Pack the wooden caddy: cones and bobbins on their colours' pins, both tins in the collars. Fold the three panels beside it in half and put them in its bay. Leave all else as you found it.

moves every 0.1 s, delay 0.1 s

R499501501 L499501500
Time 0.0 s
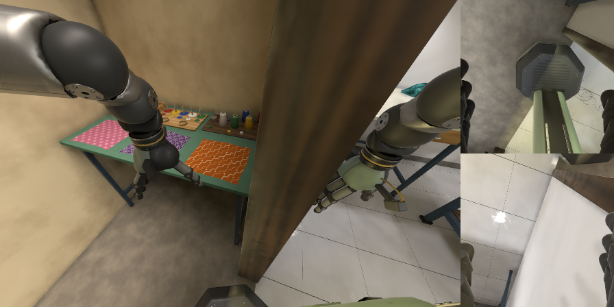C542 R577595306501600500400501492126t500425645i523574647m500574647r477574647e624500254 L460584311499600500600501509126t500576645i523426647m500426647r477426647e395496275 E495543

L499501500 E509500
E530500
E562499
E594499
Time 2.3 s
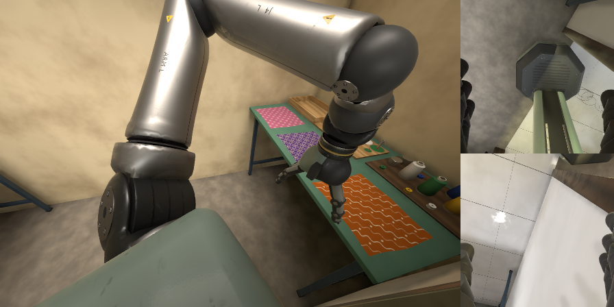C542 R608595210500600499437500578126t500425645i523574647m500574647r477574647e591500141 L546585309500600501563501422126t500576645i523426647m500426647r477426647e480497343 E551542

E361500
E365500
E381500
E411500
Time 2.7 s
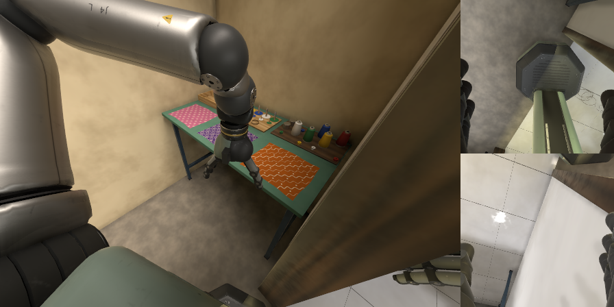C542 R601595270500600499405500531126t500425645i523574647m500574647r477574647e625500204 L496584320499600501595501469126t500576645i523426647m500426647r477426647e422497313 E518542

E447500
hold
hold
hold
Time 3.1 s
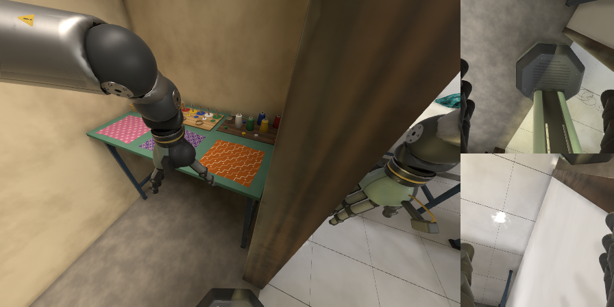C542 R584595298500600500400500501126t500425645i523574647m500574647r477574647e626500242 L468584314499600500600501499126t500576645i523426647m500426647r477426647e400497285 E501542

hold
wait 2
B499500499
B493500492
B481501477
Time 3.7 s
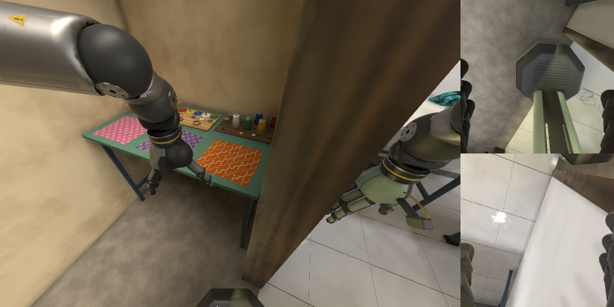C542 R583595299500600500400500500126t500425645i523574647m500574647r477574647e626500243 L468584314499600500600501500126t500576645i523426647m500426647r477426647e400497284 E500542

B466501461
B455501448
R497497494 B445502437
B441503432
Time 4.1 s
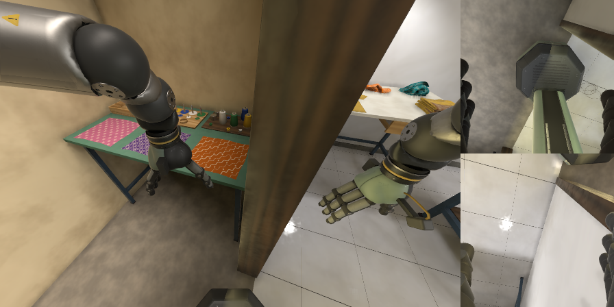C542 R582595298500600499400500500126t500425645i523574647m500574647r477574647e625500241 L467585312499600500600501500126t500576645i523426647m500426647r477426647e397496281 E500542

B442503432
B446503436
B451502442
B461501454
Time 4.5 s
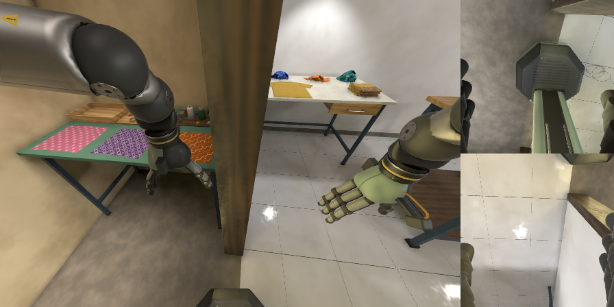C542 R582595299500600500400500500126t500425645i523574647m500574647r477574647e624499243 L466584313499600500600501500126t500576645i523426647m500426647r477426647e397497283 E500542

B473501467
B485501482
B497502496
B501507501
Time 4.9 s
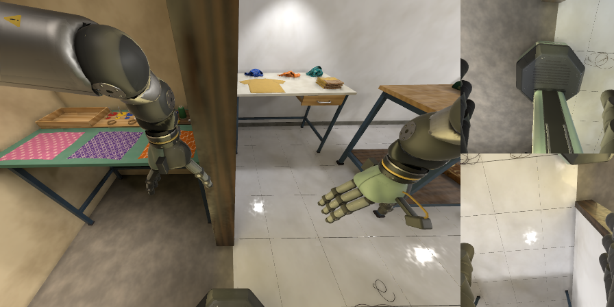C542 R582595299500600500400500500126t500425645i523574647m500574647r477574647e624500244 L466584314499600501600501500126t500576645i523426647m500426647r477426647e397497284 E500542

B501514501
B500522500
B500529500
B499536500
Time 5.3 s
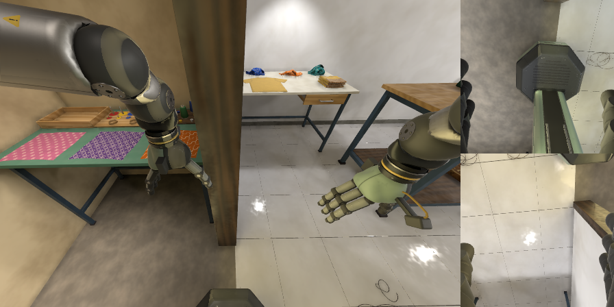C542 R582595299500600499400500500126t500425645i523574647m500574647r477574647e624499242 L466584313499600500600501500126t500576645i523426647m500426647r477426647e396497282 E500542

B499541500
B500548500
B500552500
B500558500
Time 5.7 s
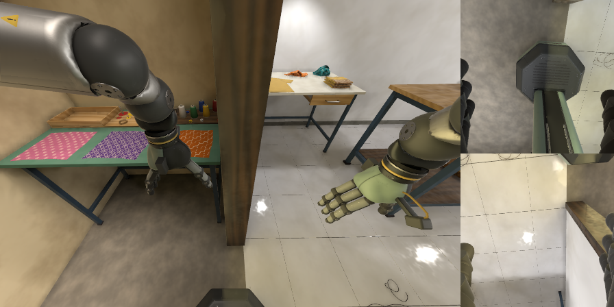C542 R582595299500600499400500500126t500425645i523574647m500574647r477574647e624499243 L466584313499600500600501500126t500576645i523426647m500426647r477426647e397497283 E500542

B500563500
B500567501
B500567500
B500568500
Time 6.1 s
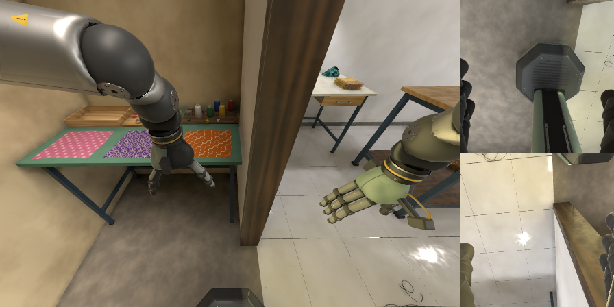C542 R585595299500600499400500500126t500425645i523574647m500574647r477574647e629501243 L469585314499600500600501500126t500576645i523426647m500426647r477426647e402496284 E500542

B500570500
B500571500
B500571500
B500569500
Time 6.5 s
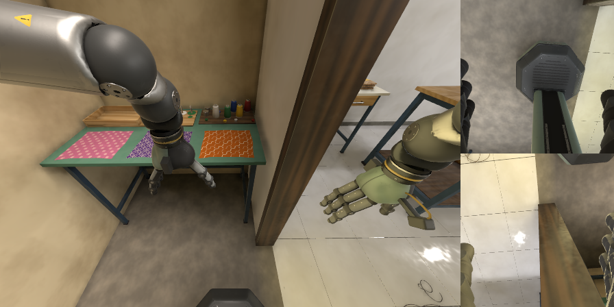C542 R585595299500600499400500500126t500425645i523574647m500574647r477574647e629501243 L469585314499600500600501500126t500576645i523426647m500426647r477426647e402496284 E500542

B500569500
B500567500
B500564500
B500559500
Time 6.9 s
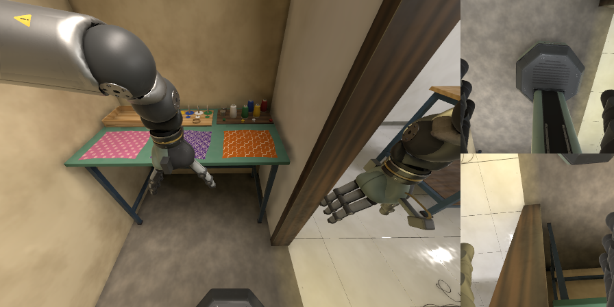C542 R585595299500600499400500500126t500425645i523574647m500574647r477574647e629501243 L469585314499600500600501500126t500576645i523426647m500426647r477426647e402496284 E500542

B500555500
B500550500
B500544500
B500539500
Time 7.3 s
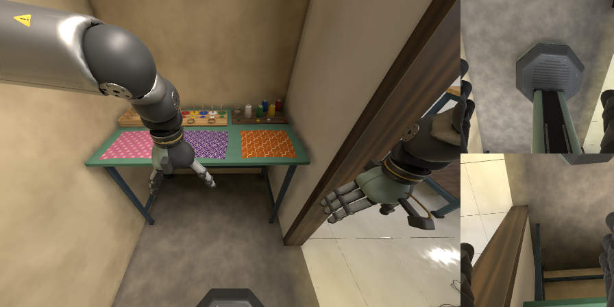C542 R585595299501600499400501500126t500425645i523574647m500574647r477574647e629501243 L469585314500600500600500500126t500576645i523426647m500426647r477426647e403496284 E500542

B500532500
B500525500
B500519500
B500512500
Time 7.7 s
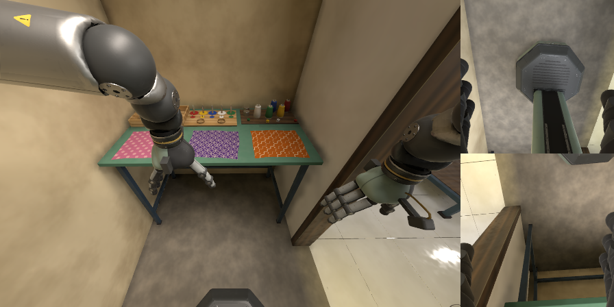C542 R585595299501600499400501500126t500425645i523574647m500574647r477574647e629501243 L469585314500600500600500500126t500576645i523426647m500426647r477426647e403496284 E500542

B501505500
B506503500
B516506500
B527511500
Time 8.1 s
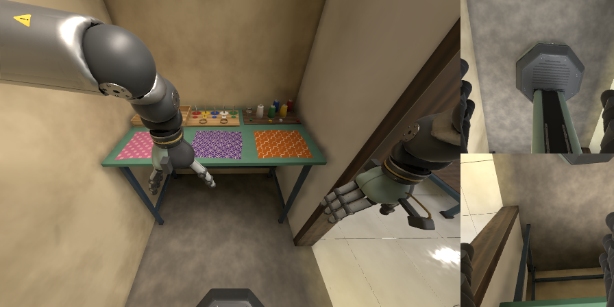C542 R585595299500600500400500500126t500425645i523574647m500574647r477574647e628501243 L469585314499600500600501500126t500576645i523426647m500426647r477426647e402496284 E500542

B537517500
B546521501
B551523500
B555524500
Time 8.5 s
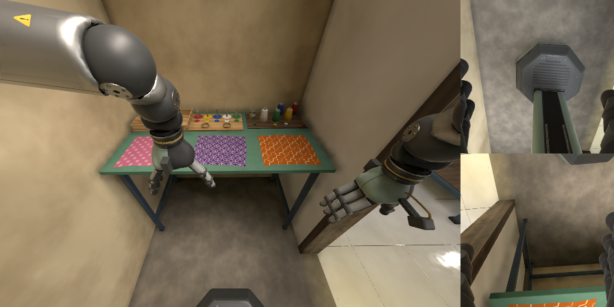C542 R585595299500600500400500500126t500425645i523574647m500574647r477574647e629501243 L469585314499600500600501500126t500576645i523426647m500426647r477426647e402496284 E500542

B556524500
B554523500
B551522500
B546520500
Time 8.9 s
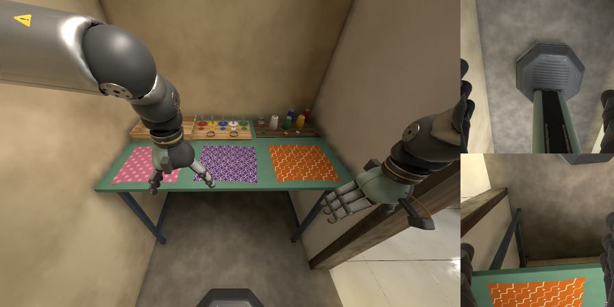C542 R585595299501600499400501500126t500425645i523574647m500574647r477574647e629501242 L469585313499600500600501500126t500576645i523426647m500426647r477426647e403496283 E500542

B538517500
B529513500
B519508500
hold
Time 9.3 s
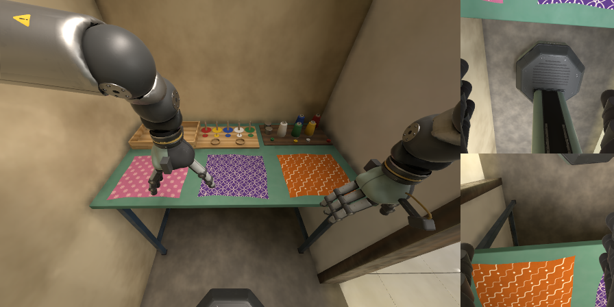C542 R585595299501600499400501500126t500425645i523574647m500574647r477574647e629501241 L469585313500600500600500500126t500576645i523426647m500426647r477426647e403496283 E500542

hold
hold
hold
hold
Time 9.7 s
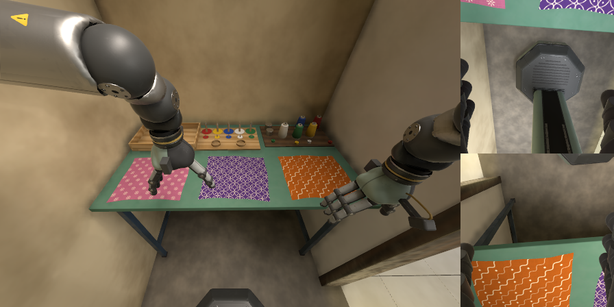C542 R585595299500600500400500500126t500425645i523574647m500574647r477574647e628501243 L469584313499600500600501500126t500576645i523426647m500426647r477426647e402496284 E500542

hold
hold
hold
R500499499 L500499499
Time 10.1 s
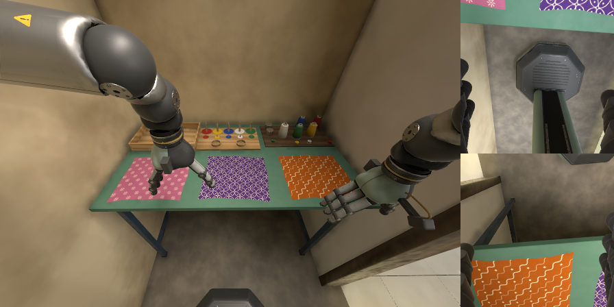C542 R585595299500600499400500500126t500425645i523574647m500574647r477574647e629501242 L469585313499600500600501500126t500576645i523426647m500426647r477426647e402496284 E500542

R500496500e500494500 L499496500e500495500
R499490499e500488500 L499490499e500488500
R499484499e500482500 L500484499e500482500
R500478499e499479499 L500479499e500479499
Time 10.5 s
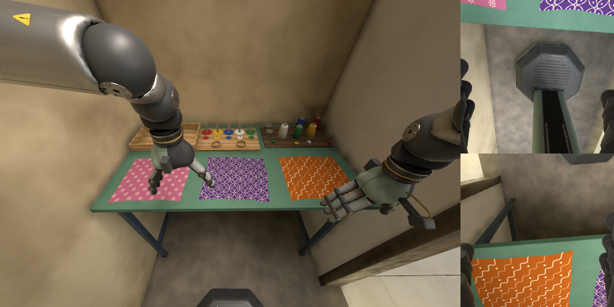C542 R585595299500600499400500500126t500425645i523574647m500574647r477574647e628501242 L469585314499600500600501500126t500576645i523426647m500426647r477426647e402496284 E500542

R500474499e499477497 L500474499e500477497
R499477499e499479498 L499477499e500478498
R499480499e500479500 L499480499e500479500
R500481499e500479500 L500481499e500479501
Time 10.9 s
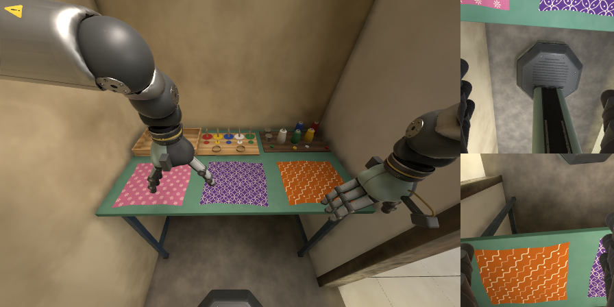C542 R585593299500600500400500500126t500425645i523574647m500574647r477574647e628501242 L469583314499600500600501500126t500576645i523426647m500426647r477426647e402496283 E500542

R500481499e500479500 L500481499e500479500
R500480498e500479499 L500480499e500479500
R500480498e500479499 L499480498e500479500
R499481499e500479500 L499481499e500480500
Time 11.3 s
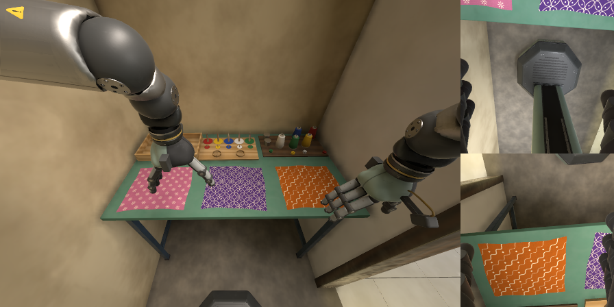C542 R585593299500600499400500500126t500425645i523574647m500574647r477574647e628501242 L469583314499600500600501500126t500576645i523426647m500426647r477426647e402496283 E500542

R499481499e500479501 L500481499e500480500
R500480499e500479500 L500480499e501479500
R500479499e500479499 L500480499e501479499
R500481499e500479500 L500481499e500479499
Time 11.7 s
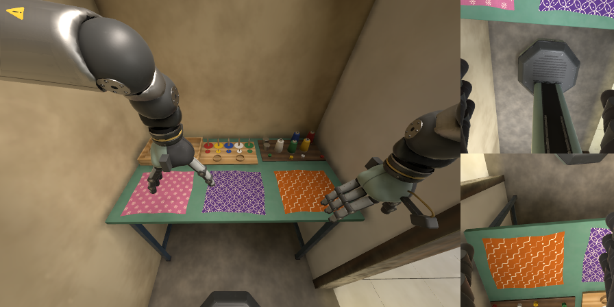C542 R585593299500600499400500500126t500425645i523574647m500574647r477574647e628501242 L469583313499600500600501500126t500576645i523426647m500426647r477426647e402496283 E500542

R500482499e500479501 L499481499e500480500
R499484499e500480501 L499483499e500481501
R499487499e501483503 L500488499e500483502
Re501490502 L500494499e500490502
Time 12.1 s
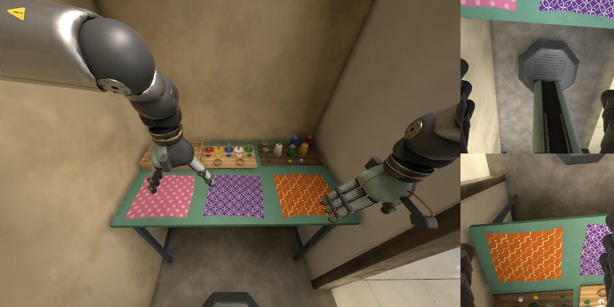C542 R585594299500600499400500500126t500425645i523574647m500574647r477574647e628501242 L469583314499600500600501500126t500576645i523426647m500426647r477426647e402496283 E500542

R500499499 Le500497500
hold
hold
L499500498
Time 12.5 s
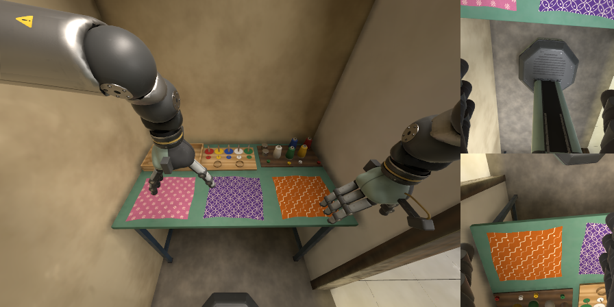C542 R585595299500600499400500500126t500425645i523574647m500574647r477574647e629501242 L469585314499600500600501500126t500576645i523426647m500426647r477426647e402496284 E500542

hold
hold
hold
R502501499501501501500
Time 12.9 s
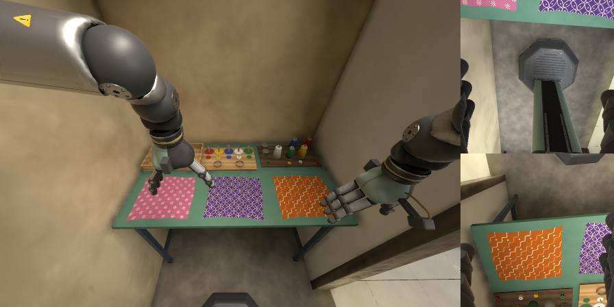C542 R585595299500600499400500500126t500425645i523574647m500574647r477574647e629501242 L469585314499600500600501500126t500576645i523426647m500426647r477426647e402496284 E500542

R503501499501503502500
R504501499501504502500e504504493
R505502499501504502500e504504491
R506503499502505503500e506508489
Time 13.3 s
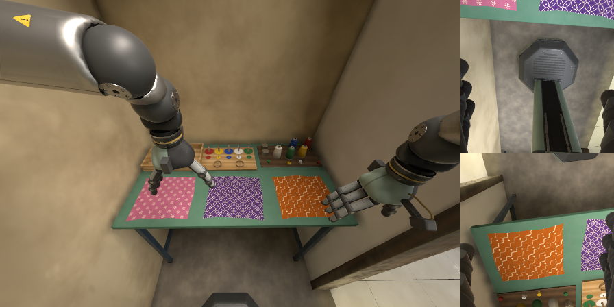C542 R586595299498600501400498505126t500425645i523574647m500574647r477574647e630503240 L469585314499600500600501500126t500576645i523426647m500426647r477426647e402496284 E500542

R506503498502505504500e508511488
R506504498502506504500e509512488
R506506499502506505500e509514488
R505507499502506506500e509517487 L500501499
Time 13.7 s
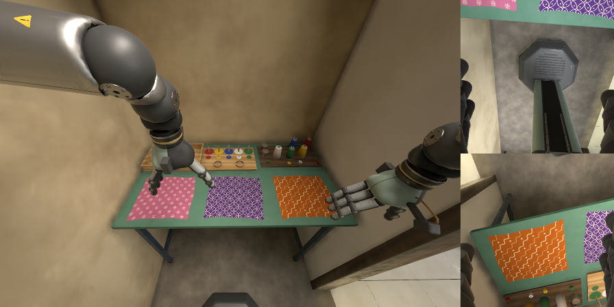C542 R589597299492600504401491513126t500425645i523574647m500574647r477574647e634508235 L469585314499600500600501500126t500576645i523426647m500426647r477426647e402496284 E500542

R504508499502507506500
R503509499502507506500
R501510500502506507500
R498511501501506508500e511526492
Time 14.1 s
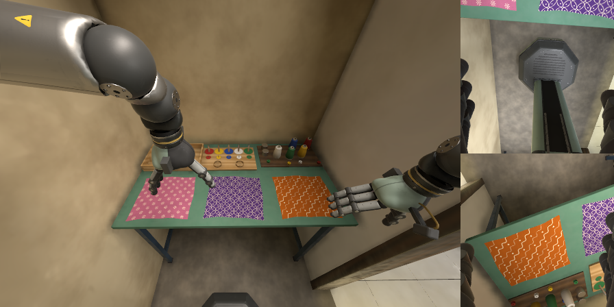C542 R590601299482598508404481522126t500425645i523574647m500574647r477574647e639517230 L469585314499600500600501500126t500576645i523426647m500426647r477426647e402496284 E500542

R495513501501505508500e511529495
R493514502501504508500e510530497
R490515502500503509500e509530500
R486515503500502509500e508530504
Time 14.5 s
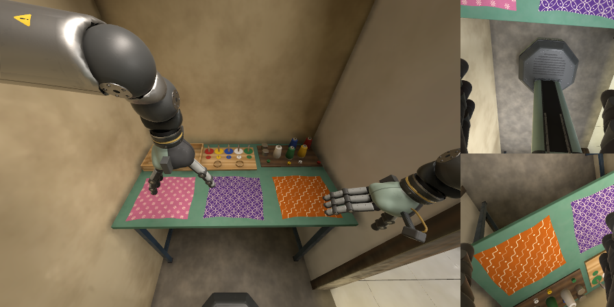C542 R588606301470595511410468529126t500425645i523574647m500574647r477574647e643529227 L469585314499600500600501500126t500576645i523426647m500426647r477426647e402496284 E500542

R483515504500501508500e507531508
R480515505500500507500e507531511
R478515505500499507500e504529514
R476514506499498506500e503526520
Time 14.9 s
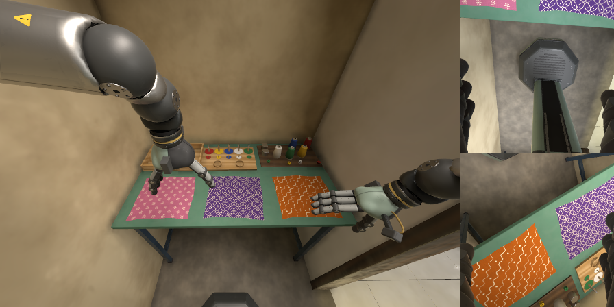C542 R580613303459591511414458530126t500425645i523574647m500574647r477574647e647543230 L469585314499600500600501500126t500576645i523426647m500426647r477426647e402496284 E500542

R475513505499497505500e501522523
R473513504499496504500e500519524
R473512504499495503500e498517527
R475511503499494501500e497514528
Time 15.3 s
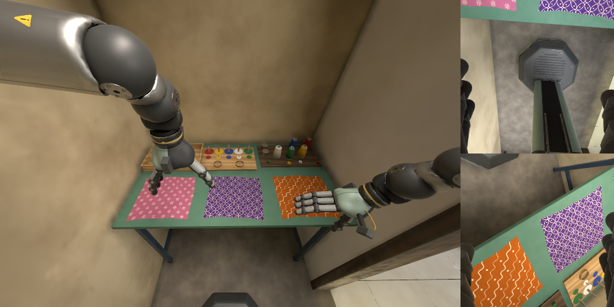C542 R569618305452588507416452526126t500425645i523574647m500574647r477574647e647553240 L469585314499600500600501500126t500576645i523426647m500426647r477426647e402496284 E500542

R476510503499493500500e496507530 Le500498500
R479510503499493498500e494501530
R481510502499493497500e494499532
R484509501500493495500e492496530
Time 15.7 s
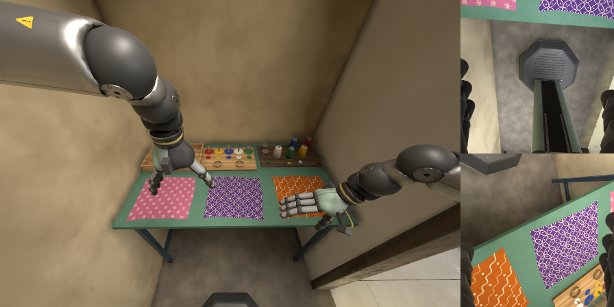C542 R559623307453588500413453518126t500425645i523574647m500574647r477574647e645557253 L469585314499600500600501500126t500576645i523426647m500426647r477426647e402496284 E500542

R488509501500494494500e492490528
R493509501500494493500e492486526
R497508501500494492500e490484525
R500507501500495492500e490485522
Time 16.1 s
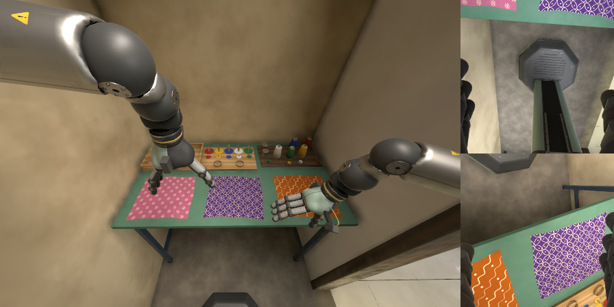C542 R555626308461592496408462510126t500425645i523574647m500574647r477574647e642552265 L469584313499600500600501500126t500576645i523426647m500426647r477426647e402496283 E500542

R503507503501496491500e490481520
R507506503502497491500e489481516
R509504504502497491500e489480514
R511503503501497491500e490479512
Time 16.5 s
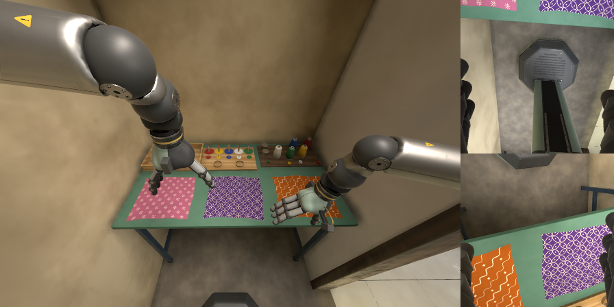C542 R558629309474596495403474503126t500425645i523574647m500574647r477574647e637546274 L469585313499600500600501500126t500576645i523426647m500426647r477426647e402496283 E500542

R513502503501498491500e490480510
R513501504502499491500e492482508
R513501504502499491500e491481508
R513500504502499493500e493483504
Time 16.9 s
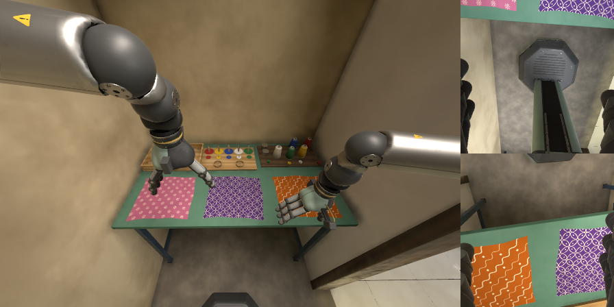C542 R564629312488599497401488500126t500425645i523574647m500574647r477574647e633537278 L469585313499600500600501500126t500576645i523426647m500426647r477426647e402496283 E500542

R512499503502500494500e494485502
R511499503501500494500e495487503
R510499502501500495500e494490503
R507499501501500496500e496492502
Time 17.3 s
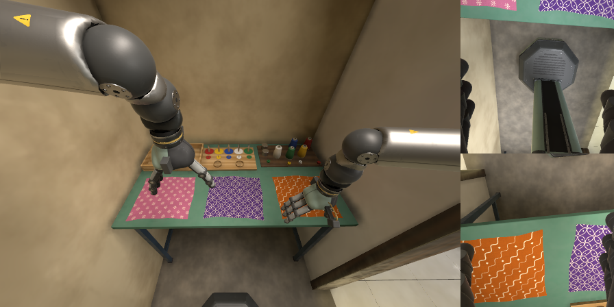C542 R569629314497600499400497500126t500425645i523574647m500574647r477574647e630531280 L469585313499600500600501500126t500576645i523426647m500426647r477426647e402496284 E500542

R505500501e496494501
R502500500500500499500e498497501
R501500499
hold
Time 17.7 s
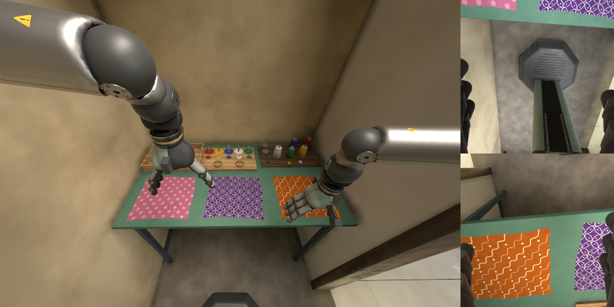C542 R571629314500600500400500500126t500425645i523574647m500574647r477574647e629529280 L469585313499600500600501500126t500576645i523426647m500426647r477426647e402496284 E500542

hold
hold
hold
R499501499
R499501498
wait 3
L497502498500500501500
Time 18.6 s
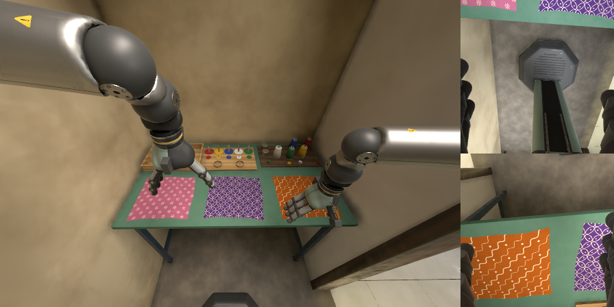C542 R571629314500600500400500500126t500425645i523574647m500574647r477574647e629529280 L469585313499600500600501500126t500576645i523426647m500426647r477426647e402496284 E500542

L487505496498498503500
L471510491495494508500e499496494
L455515484492491512500e499492489
L444515478490489514500e498491487
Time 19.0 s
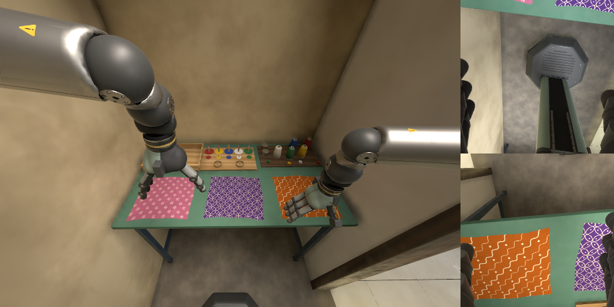C542 R571629314500600499400500500126t500425645i523574647m500574647r477574647e629529280 L460588311491599495599509506126t500576645i523426647m500426647r477426647e402496282 E500542

L439512473489487515500e497491486
L444508470489487515500e499492487
L454505472491488512500e500493489
L467502478493491509500e500494491
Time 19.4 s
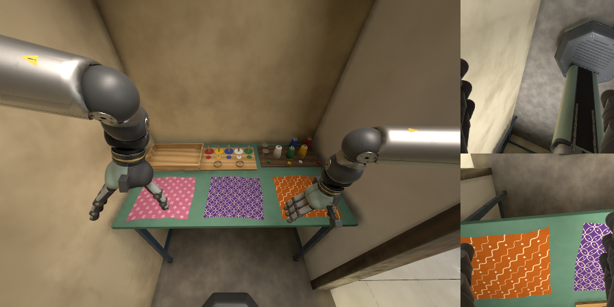C542 R571629314500600499400500500126t500425645i523574647m500574647r477574647e630529280 L436592299474593476593531520126t500576645i523426647m500426647r477426647e400492277 E500542

L482500487496495505500e501496496
hold
hold
hold
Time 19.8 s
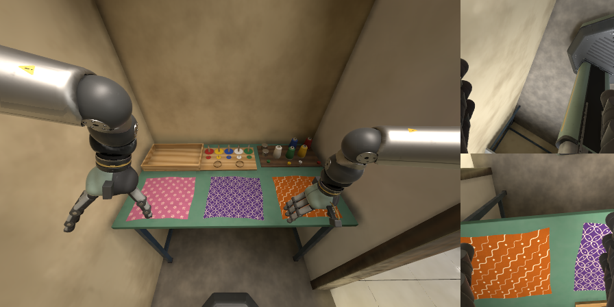C542 R571629314500600500400500500126t500425645i523574647m500574647r477574647e630529280 L429592294471590469589538525126t500576645i523426647m500426647r477426647e400491274 E500542

L500501499
hold
L500501498
L500502497
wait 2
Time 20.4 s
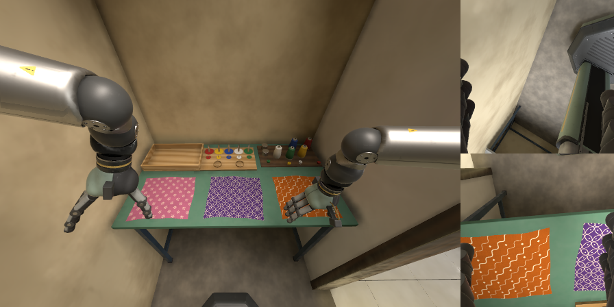C542 R571629314500600500400500500126t500425645i523574647m500574647r477574647e629529280 L429592294470590469589538525126t500576645i523426647m500426647r477426647e400491274 E500542

hold
B502500500
B508500500
B515501500
B522501500
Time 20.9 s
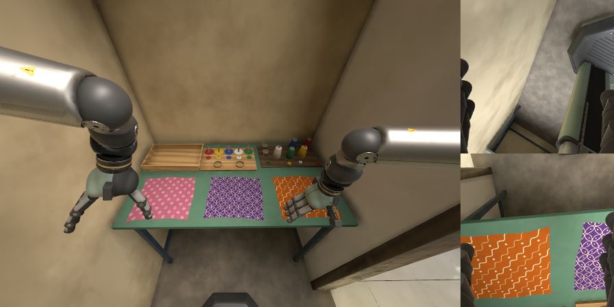C542 R571629314500600500400500500126t500425645i523574647m500574647r477574647e629529281 L429592294470591470589538525126t500576645i523426647m500426647r477426647e400491275 E500542

B529501500
B535502500
B540502500
B544502500
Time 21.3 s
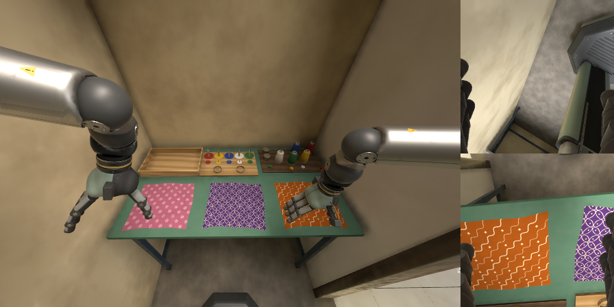C542 R571629314500600500400500500126t500425645i523574647m500574647r477574647e629529281 L429592294470590469589538525126t500576645i523426647m500426647r477426647e400491275 E500542

B549502501
B551503500
B555503500
B557503500
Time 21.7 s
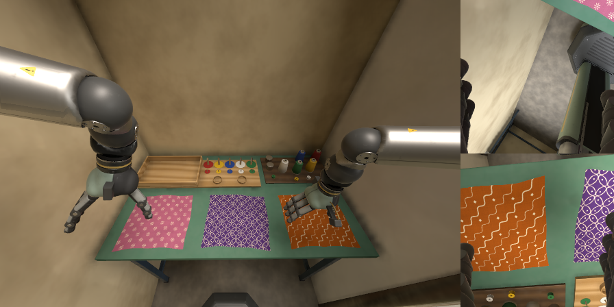C542 R571629314500600500400500500126t500425645i523574647m500574647r477574647e629529280 L429592294470590469589538525126t500576645i523426647m500426647r477426647e400491275 E500542

B557503501
B558503500
B557502500
B556502500
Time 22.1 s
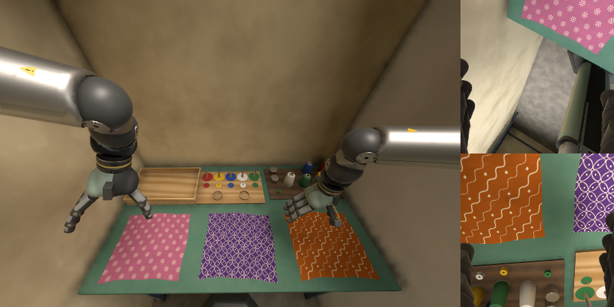C542 R571629314500600499400500500126t500425645i523574647m500574647r477574647e629529280 L429592294470590469589538525126t500576645i523426647m500426647r477426647e400491274 E500542

B555503500
B551503500
B547502500
B543502500
